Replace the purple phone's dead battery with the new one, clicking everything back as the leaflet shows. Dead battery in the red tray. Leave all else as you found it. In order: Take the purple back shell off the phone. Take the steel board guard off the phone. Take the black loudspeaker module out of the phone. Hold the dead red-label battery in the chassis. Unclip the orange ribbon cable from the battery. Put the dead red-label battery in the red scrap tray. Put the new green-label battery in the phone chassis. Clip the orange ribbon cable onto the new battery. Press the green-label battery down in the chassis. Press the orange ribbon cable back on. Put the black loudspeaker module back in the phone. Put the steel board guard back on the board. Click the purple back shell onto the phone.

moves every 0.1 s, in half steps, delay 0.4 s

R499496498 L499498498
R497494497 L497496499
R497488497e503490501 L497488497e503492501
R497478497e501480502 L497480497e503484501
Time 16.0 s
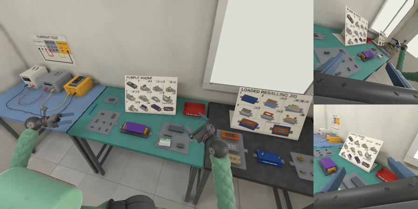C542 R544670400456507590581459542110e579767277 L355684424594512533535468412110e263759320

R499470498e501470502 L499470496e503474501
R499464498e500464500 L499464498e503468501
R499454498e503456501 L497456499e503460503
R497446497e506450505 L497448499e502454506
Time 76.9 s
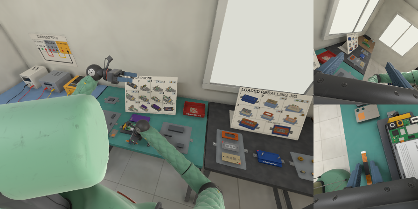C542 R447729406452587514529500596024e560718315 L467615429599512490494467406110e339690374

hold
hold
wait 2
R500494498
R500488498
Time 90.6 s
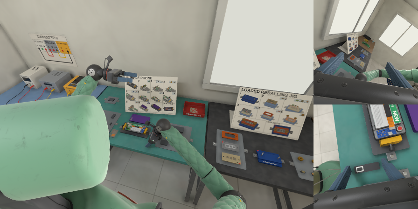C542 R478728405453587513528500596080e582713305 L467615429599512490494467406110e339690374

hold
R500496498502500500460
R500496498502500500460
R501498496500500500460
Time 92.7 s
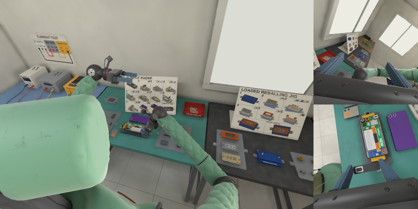C542 R471710419453587513527500596068e574706323 L467615429599512490494467406110e339690374

R499526506
R500518500
R500508498
hold
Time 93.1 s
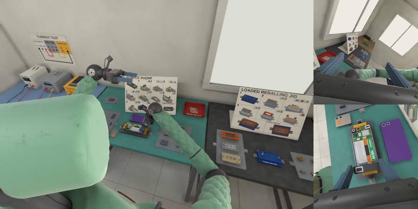C542 R466715427453587513528500596068e568706327 L467615429599512490494467406110e339690374

R501498496
R501498496
hold
R500500498
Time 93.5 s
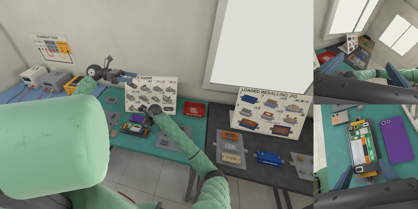C542 R466718428454587514528500596068e568707326 L467615429599512490494467406110e339690374

R500504498
R500506498
R501506496
R501506496
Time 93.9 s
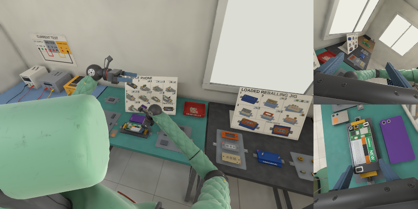C542 R466718427454587514528500596068e568707326 L467615429599512490494467406110e339690374

R502508498
R502510498
R502516498
R502518498
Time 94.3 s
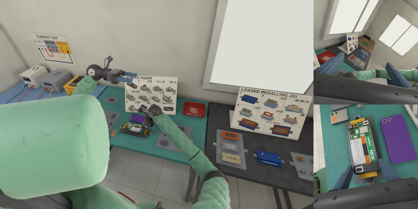C542 R466720427453587514528500596068e568707326 L467615429599512490494467406110e339690374

hold
R503512496
R503506496
R503502496
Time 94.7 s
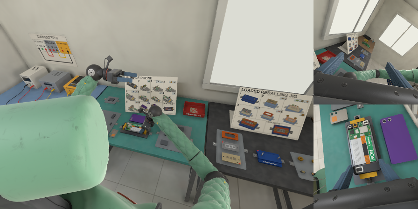C542 R466721427453587514528500596068e568707325 L466615428599512490494468406110e339690374

hold
R503502496500500500500
hold
hold
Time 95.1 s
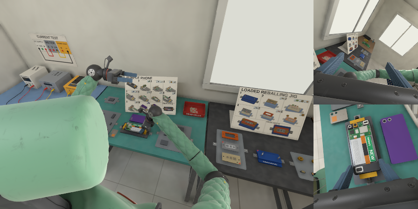C542 R466721427453587514528500596068e568707326 L467615429599512490494467406110e340690374

R501496496500500500500
hold
hold
hold
R501496496500500500512
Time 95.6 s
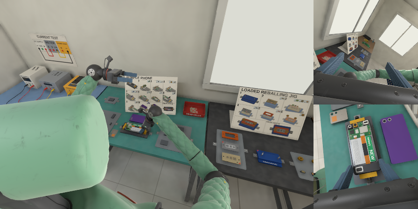C542 R466721427453587514528500596068e568707326 L467615429599512490494467406110e339690374

hold
hold
R502496498
hold
R502494498
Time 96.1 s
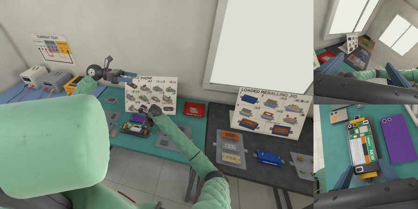C542 R466721427453587514528500596072e568707326 L467615429599512490494467406110e339690374

R500486498
R494470497
R480460496
R456456496
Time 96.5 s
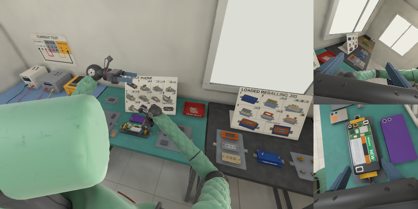C542 R466720427453587514528500596080e568707326 L467615429599512490494467406110e339690374

R430462495500500502500
R407478495501500504500e431504532
R393494495e418510526
R392506492501500504500e418510524
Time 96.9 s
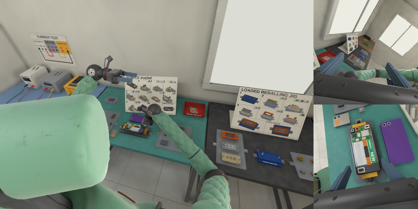C542 R463715427453587514528500596080e566705330 L467615429599512490494467406110e339690374

R392512492e421508520
R393522495503500505500e420510516
R403524495503500505500e425508511
R418528495e434508506
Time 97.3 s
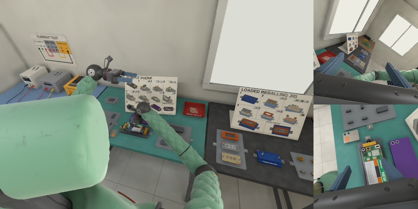C542 R442711427451586514528500596080e551707335 L466615429599512490494467406110e339690374

R438528495
R456530496502500502500
R474526497
R489516496
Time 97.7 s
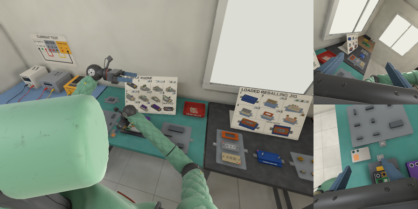C542 R420717426449585515528500596080e536709337 L467615429599512490494467406110e340690374

R496508497
hold
hold
hold
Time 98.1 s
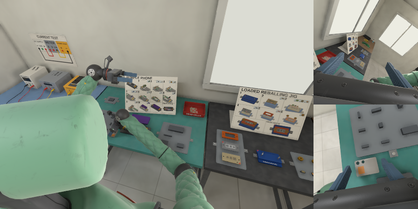C542 R411723426448584515528500596080e531710337 L467615429599512490494467406110e340690374

R503502496
R503510496
R500514498
R500514498
R500510498
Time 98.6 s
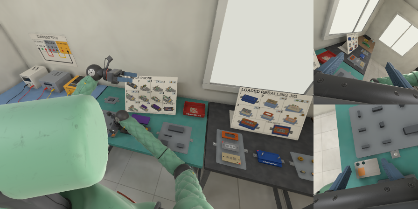C542 R411724426448584515528500596080e531710336 L467615429599512490494467406110e340690374

R503506496
hold
hold
R500498498
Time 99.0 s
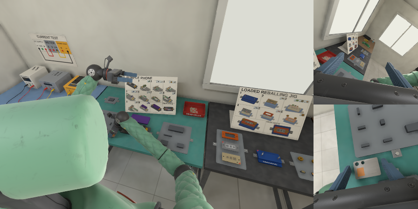C542 R411728426448584515528500596080e531711335 L467615429599512490494467406110e340690374

hold
hold
hold
R500496498500500500460
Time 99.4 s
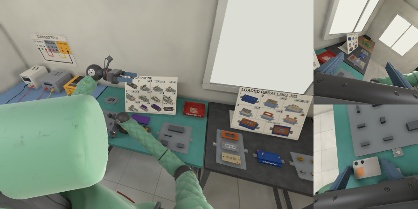C542 R411729426448584515528500596080e531711335 L467615429599512490494467406110e340690374

R500496498500500500460
R502496498500500500460
R502496498500500500460
R500496498500500500490
R501496496500500500490
R501494496500500500490
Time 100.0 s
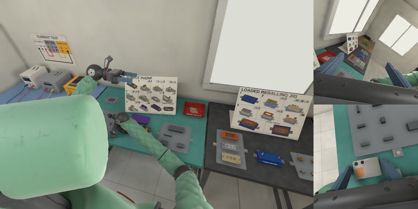C542 R411729426448584515528500596068e531711335 L467615429599512490494467406110e340690374

R502488498
R502478498
R502466498e490492508
R506450499
R514436503
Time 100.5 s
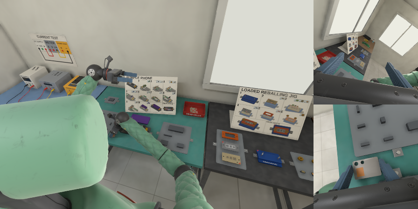C542 R411728426448584515528500596068e531711336 L467615429599512490494467406110e340690374

R533432510
R554436516
R573454523e537484511
R584476528
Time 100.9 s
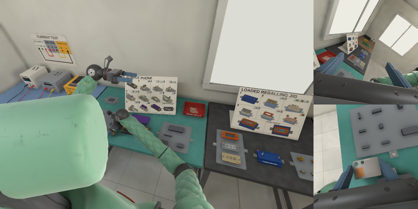C542 R412718426448584515528500596068e532709338 L466615429599512490494467406110e340690374

R581504525
R569520521
R548528515
R531532510
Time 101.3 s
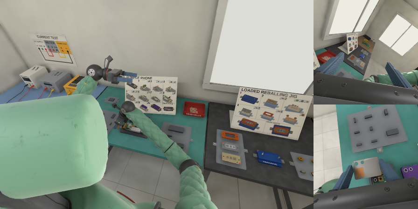C542 R427709431448584515528500596068e541705340 L467615429599512490494467406110e340690374

R516528503
R506516499e493508493
R504508499
hold
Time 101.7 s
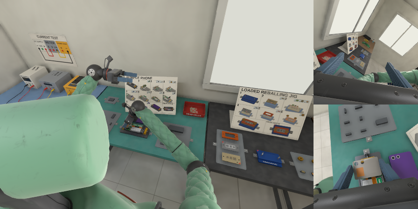C542 R438715435448584515528500596068e548705338 L467615429599512490495467406110e339690374

hold
hold
R501500496
R499504496
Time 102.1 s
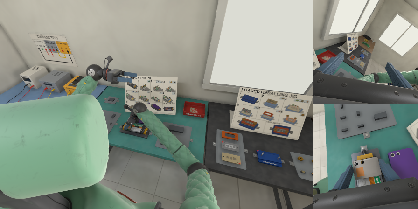C542 R439718436448584515528500596068e548707336 L467615429599512490494467406110e339690374

R498506498
R500506498
R502508498
R502508498
R502512498
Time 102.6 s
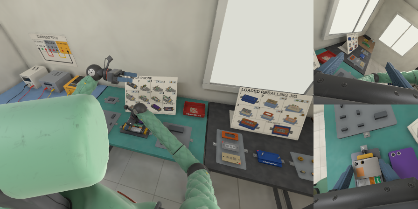C542 R438720435448584515528500596068e548707336 L467615429599512490494467406110e339690374

R500516498
hold
hold
R503508496
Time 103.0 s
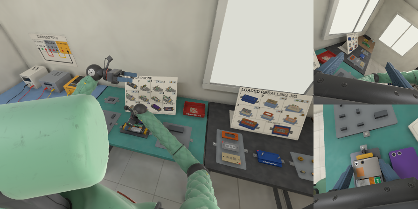C542 R438721435448584515528500596068e548707335 L467615428599512490494468406110e339690374

R503502496
R503500496
hold
hold
R501496496500500500500
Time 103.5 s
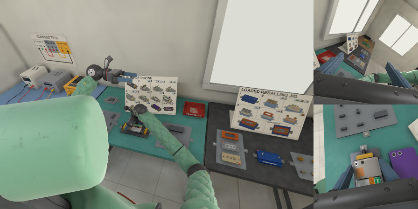C542 R438721435448584515528500596068e548707335 L467615429599512490494467406110e340690374

hold
hold
hold
hold
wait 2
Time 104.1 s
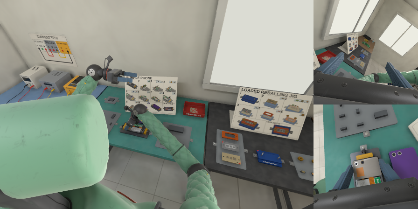C542 R438721435448584516528500596068e548707335 L467615429599512490494467406110e339690374

hold
R501496496500500500518
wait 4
R502494500
R502488500
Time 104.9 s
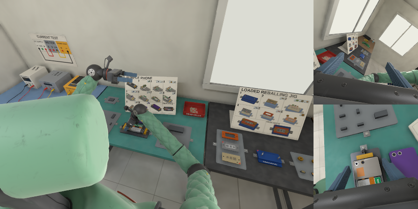C542 R438721435448584516528500596086e548707335 L467615428599512490494467406110e339690374

R504476501500502500500
R509466508
R520462522500500500500
R532466536
R543476553e501474529
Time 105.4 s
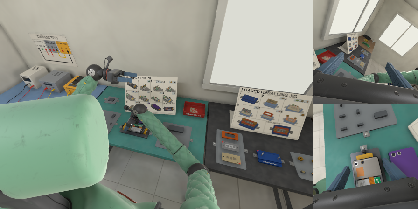C542 R438719436448584515528500596086e548707336 L467615429599512490494467406110e339690374

R550490562500500502500e499476526
R551506564e500476522
R548518560502500502500e498478520
R539530544e494488511
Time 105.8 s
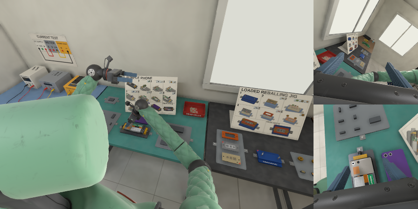C542 R443712442448584516528500596086e550702341 L467615429599512490494467406110e339690374

R529536532e491496506
R515536517e487500504
R507532505
R504518501
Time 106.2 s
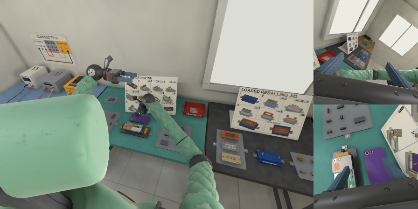C542 R454715455447583515528501596086e551698344 L467615429599512490494467406110e339690374

R502510498
hold
hold
hold
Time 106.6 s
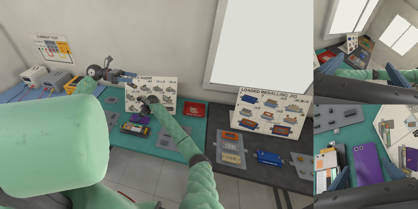C542 R457723459447583515528500596086e550699343 L467615429599512490494467406110e339690374

R500502498
R500510498
R500514498
R500514498
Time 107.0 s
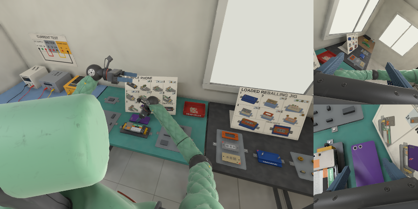C542 R457724459447583516528500596086e550699343 L467615429599512490494467406110e339690374

R500510498
R501504496
hold
R502498498
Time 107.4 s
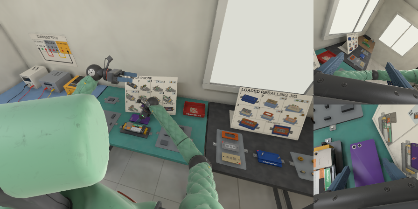C542 R457728459447583516528500596086e550700343 L467615429599512490494467406110e339690374

hold
hold
R500496498500500500460
R500496498500500500460
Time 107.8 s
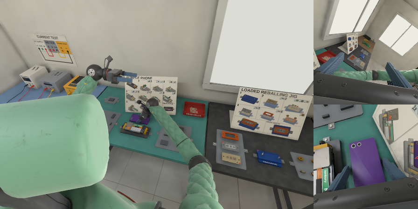C542 R457729459447583516528500596086e550700342 L467615429599512490494467406110e339690374

R501496496500500500460
R501496496500500500460
R502496498502500500490
R502496498502500500490
R501496496500500500490
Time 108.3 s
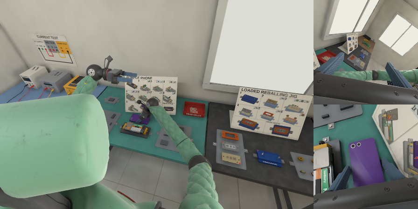C542 R457729459447583515528500596074e550700342 L467615429599512490494467406110e339690374

R500490498
R500484498
R501472496
R501462492
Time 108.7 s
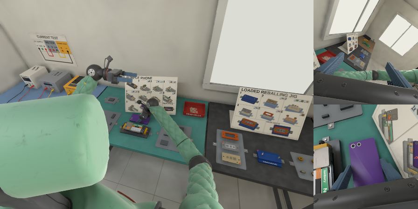C542 R457729459447583516528500596074e550700342 L467615429599512490494467406110e339690374

R499448486e496492509
R497442473e499496506
R490444453e507502497
R487450435e513508486
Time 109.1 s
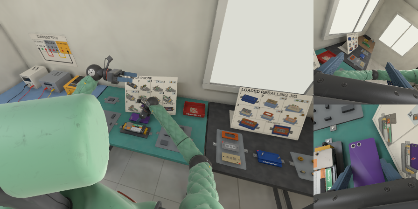C542 R457724459447583516528500596074e551699343 L467615429599512490494467406110e339690374

R486468422e513518476
R484484418e512524470
R485504428e508526469
R488516441e503524472
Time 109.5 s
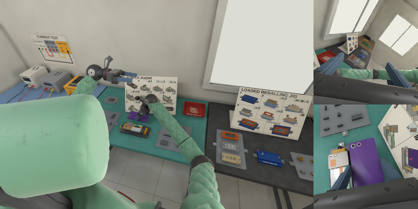C542 R455713450447583516529500596074e554700341 L467615429599512490494467406110e339690374

R493524460
R496528475
R498520489
R501512494
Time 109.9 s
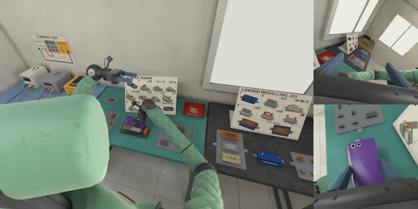C542 R451713435447583516529500596074e557706333 L467615428599512490494467406110e339690374

R501504496
hold
hold
hold
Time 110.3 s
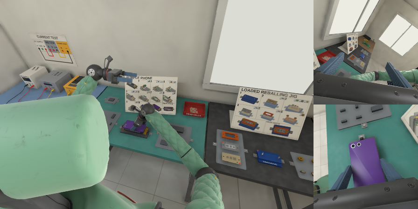C542 R451718432447583516528500596074e558708330 L467615429599512490494467406110e339690374

R502502498
R500508498
R500510498
R500508498
R502506498
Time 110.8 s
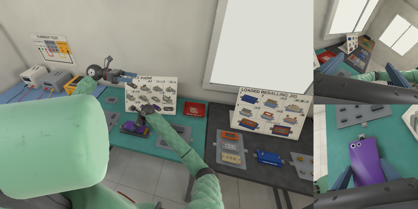C542 R451718432447583516528500596074e558708330 L467615429599512490494467406110e339690374

R500508498
R500512498
R500518498
R500520498
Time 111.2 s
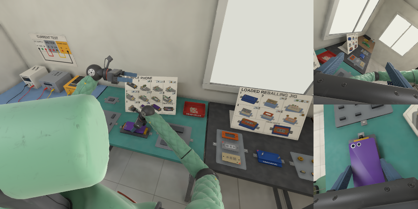C542 R451721432447583516528500596074e558709329 L467615429599512490494467406110e339690374

hold
R500510498
R500502498
R501500496
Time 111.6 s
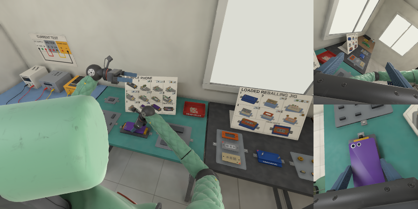C542 R451721432446583516528500596074e558709329 L467615428599512490494468406110e339690374

hold
hold
R501496496500500500500
hold
hold
